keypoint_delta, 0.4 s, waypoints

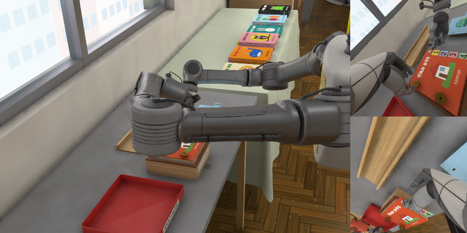R -40 747 1330, -33 19 -92, 7 98 18, 10, tips 15 32 134, 16 69 135, 7 47 81, -11 43 71. L -85 691 1145, -1 100 1, 59 1 -81, 32, tips 15 -27 134, 25 -75 136, 6 -75 136, -11 -43 72. Base. Camera 816, -3 47 88, 100 5 0

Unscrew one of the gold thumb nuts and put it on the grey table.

R499501498500493500501502501t500500500i500501501m500501500r500500501 L500504501502500495499501503t500500500i500500500m500501499r500501500 B500500500
